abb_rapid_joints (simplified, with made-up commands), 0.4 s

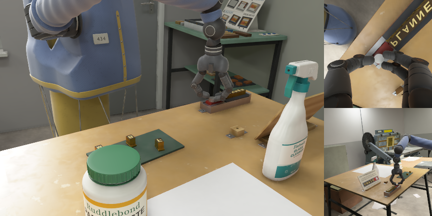R joints 110 13 -101 114 -72 13 166, 609 124 46, 1 9 -100, 90 43 5, 17, tips 0 -20 158, 15 20 162, -15 20 161. Torso joints 587. Base. Camera 1165 -745 456, -62 67 -41, 72 69 2
MoveAbsJ [109.8,13.4,-100.6,114.3,-71.7,13.1,166.4], v10, fine, tool0;
g_MoveTo 17.0;
Set_thumb [0.0,-19.6,157.6];
Set_index [15.2,20.2,161.8];
Set_middle [-15.2,19.6,160.7];
Set_torso [586.9];
Set_base [0.0,0.0,0.0];

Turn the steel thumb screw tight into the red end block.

MoveAbsJ [112.1,13.1,-103.2,114.4,-68.8,14.2,133.3], v30, fine, tool0;
g_MoveTo 28.9;
Set_thumb [0.0,-25.4,158.0];
Set_index [15.2,25.5,161.8];
Set_middle [-15.2,25.0,160.7];
Set_base [-0.1,0.0,0.0];
